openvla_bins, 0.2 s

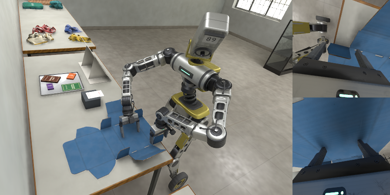R -98 224 1167, 10 97 23, 84 -21 49, 99. L 75 249 1115, -6 78 62, -85 29 -44, 95. Base. Camera 892, 14 -80 -58

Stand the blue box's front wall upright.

128 128 128 128 128 128 231 120 129 122 128 127 129 219 128 128 128
